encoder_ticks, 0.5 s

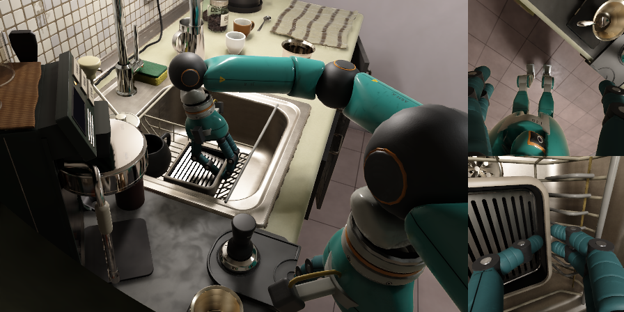R joints 56 90 -25 71 -81 111 31, 421 -546 -20, -29 18 -94, -80 50 34, 8, tips 0 -12 142, 12 13 147, -12 13 147. L joints 142 34 -76 81 -62 98 -8, 434 -67 184, 0 0 -100, 0 -100 0, 126, tips 0 75 145, 12 -74 147, -12 -74 147. Torso joints 392. Camera 605 73 565, -25 -72 -64, -96 25 9
2688,3068,1767,2852,1124,3309,2404,8,0,-12,142,12,13,147,-12,13,147,3667,2432,1180,2974,1341,3166,1952,126,0,75,145,12,-74,147,-12,-74,147,392

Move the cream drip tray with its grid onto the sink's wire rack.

2765,3136,1685,2876,1186,3301,2411,9,0,-13,143,12,15,147,-12,15,147,3670,2433,1181,2974,1342,3168,1953,126,0,75,145,12,-74,147,-12,-74,147,391
